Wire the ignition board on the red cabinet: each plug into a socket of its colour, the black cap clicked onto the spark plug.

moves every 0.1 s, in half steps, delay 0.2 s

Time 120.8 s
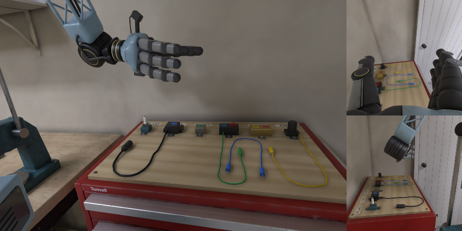C519 R508505388591514462461508409152t500408676i530590678m500590678r470590678e422403349

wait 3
Re500496506
R500502500
R500502500e502492514
Re502490516
Re503486518
Re503488518
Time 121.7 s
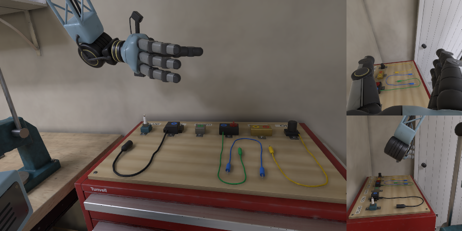C519 R508505388591513462461508409152t500408676i530590678m500590678r470590678e423402352

Re502486521
Re503486523
Re503484524
Re503484529
Re503482529
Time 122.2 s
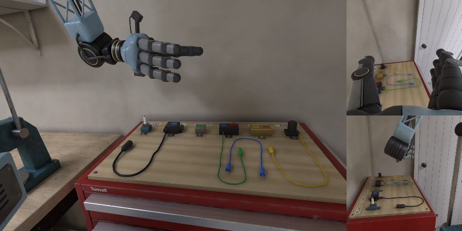C519 R508506388591513462460508409152t500408676i530590678m500590678r470590678e423399356

R500502500e504484531
Re504484531
Re504484531
Re504484531
Re504484531
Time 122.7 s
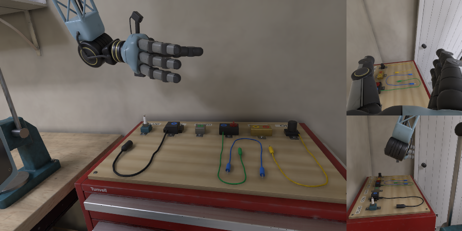C519 R508506388591513462461508409152t500408676i530590678m500590678r470590678e424394366

Re506484530
Re506486530
Re503486529
R499500498e503488529
Re505488528
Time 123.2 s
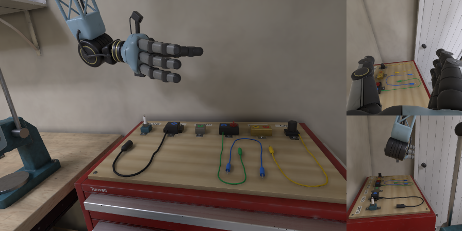C519 R508506388591513462460508409152t500408676i530590678m500590678r470590678e425391373

Re505488528
Re505488528
Re504490526
Re503490524
Re503490524
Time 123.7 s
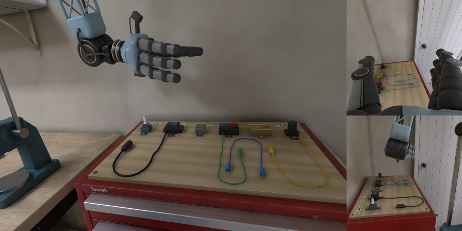C519 R508506388591513462460508409152t500408676i530590678m500590678r470590678e426388380

Re503490524
Re503492524
Re503492523
Re505492522
R500498500e503492518
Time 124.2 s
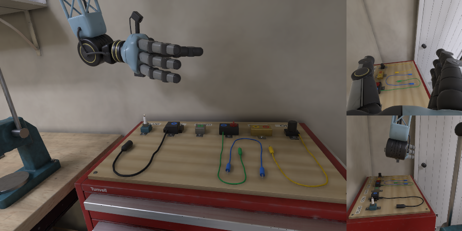C519 R508506388591513462460508409152t500408676i530590678m500590678r470590678e427386387

Re503494514
Re502496510
Re501496508
Re500496506
hold
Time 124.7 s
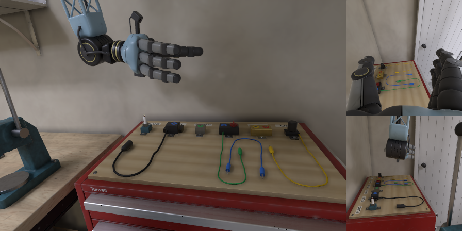C519 R508506388591513462460508409152t500408676i530590678m500590678r470590678e428385392

R500498500e502496504
hold
hold
hold
hold
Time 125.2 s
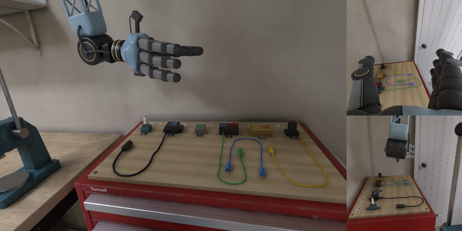C519 R508506388591514462461508408152t500408676i530590678m500590678r470590678e428384394

hold
Ri500504498r500504498
Ri500515493r500515493
Ri500524487r500524487
Ri500528483r500528483
Ri500521485r500521485
hold
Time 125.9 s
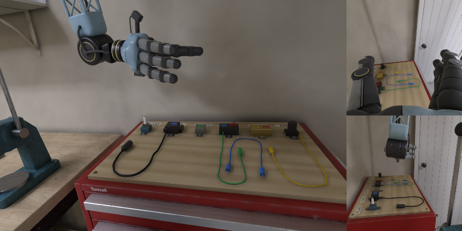C519 R508505388591514462461508408152t500408676i530608669m500590678r470608669e428384393

hold
hold
R504500498495498504500t500501500m500499500
R507502497489496511500t500504500m500496500
R514506497480494521500t500508500m500492500
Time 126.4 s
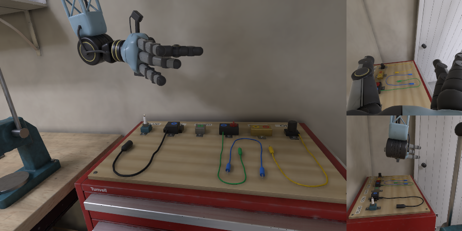C519 R508505388591514462461508408152t500407676i530624657m500590678r470624657e428383393

R519508494473490528500t500510500m500491500
R527510493465484536500t500511499m500490499
R531510492459478543500t500509499m500490499
R535512490456474546500t500507500m500490500
R537512491454470547500t500506500m500490500
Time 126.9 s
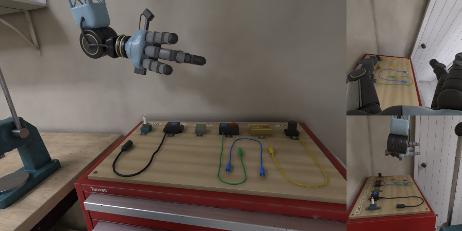C519 R512508387590525465469482407137t500418676i530624657m500579678r470624657e434378389

R538514493453466545500t500506500m500489500
R537514491455464542500t500507500m500488500
R537514491456460540500t500508500m500488500
R539514490459456536500t500508500m500489500
R537518489459454532500t500508500m500489500
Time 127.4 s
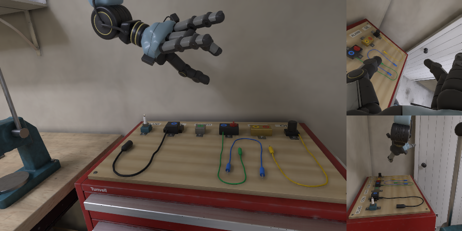C519 R523512385583549475516436425108t500429676i530624657m500561678r470624657e449366376

R537516491460452529500t500509499m500489496
R536518492461450527500t500509500m500488491
R536518492462450524500t500510500m500488487
R536518492463448520500t500510500m500490486
R536520494464446517500t500509500m500490491
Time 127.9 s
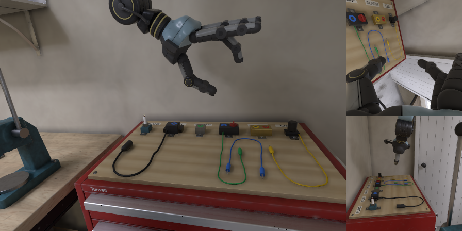C519 R533517383575565488559425470078t500441676i530624657m500542672r470624657e457362369

R536522492465444514500t500509495m500490495e536500481
R534522493466442512500t500510490m500490499
R536522492469442508500t500511485m500494499
R533522495471442508500t500511486m500495500
R533524495472442505500t500510491m500495500
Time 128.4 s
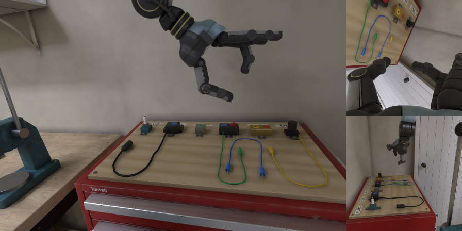C519 R541523382569572500570433524050t500454672i530624657m500527660r470624657e463363366

R532526493473442502500t500508496
R532528493474440500500t500507499
R531528496475440497500t500506500e563518468
R529530497477440496500t500506501e567520464
R527532498481440495500t500505500
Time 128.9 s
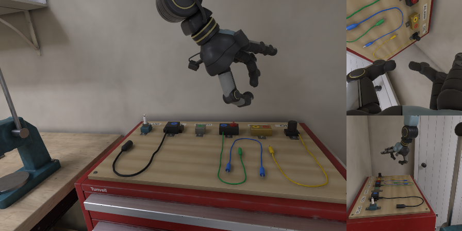C519 R550530381562577515545449573028t500469657i530624657m500521660r470624657e475366361

R526532500483440494500t500505500
R526534500484440493500t500501499m500497499
R524534501489440494500t500504498i500496503m500491496r500496503
R522536502493438492500t500502500i500500499m500501500r500500499
R522538500494438491500i500501499m500503501r500501499
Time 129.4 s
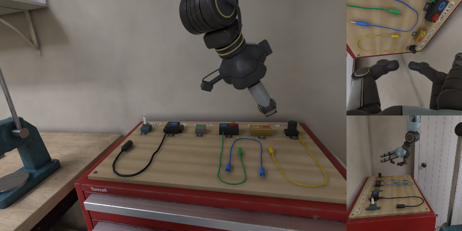C519 R557538380553578532495466594021t500476658i530624657m500520660r470624657e491373353

R519538503496438491500e576542437
R517538504498438490500e572546434
R515538505500438489500
R513536505503440490500
R511532506503444490500
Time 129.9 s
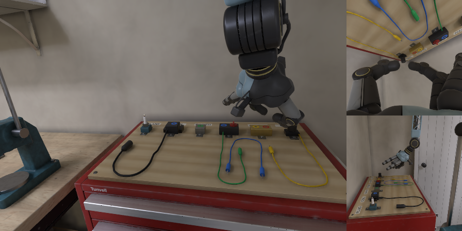C519 R562550381534577554437477574019t500478658i530625657m500520660r470625657e512386337

R507528506503452490500
R505524507501458493500
R503518507501466493500
R503516503500474496500
R501510502501482497500
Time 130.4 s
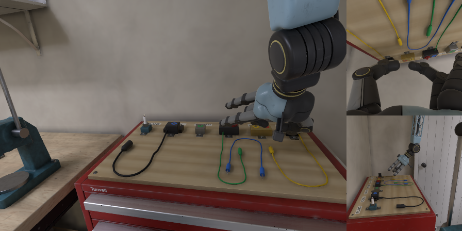C519 R564557383515575564410483541019t500478658i530625657m500520660r470625657e520395331

R501506502501488497500
R500502500499494498500
hold
hold
hold
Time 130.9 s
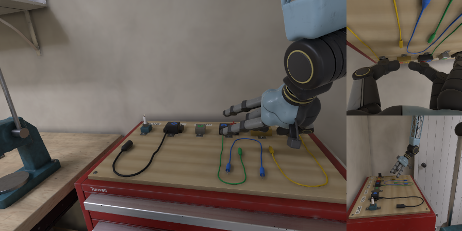C519 R564560383507575566404486526019t500478658i530625657m500520660r470625657e522399331

hold
R499520498506502500500
R500542496513504499500e531550475
R500554496514504498500
R500548496514504498500
R497540497
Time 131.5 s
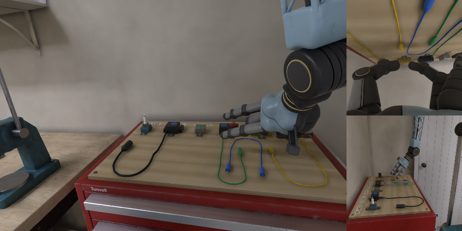C519 R564565383508571570405485527019t500478658i530625657m500520660r470625657e527407328

R499532498
R500526500
R500522500
hold
hold
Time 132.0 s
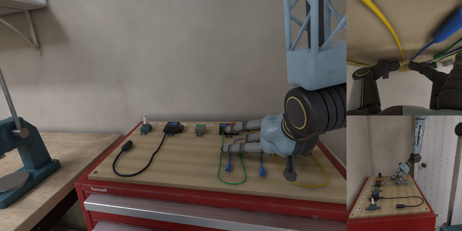C519 R564574383509567573405484527019t500478657i530625657m500520660r470625657e529415327

R497506497t500498502
R497500497
R496502495
R496506495t500498502
R498508496501500502500
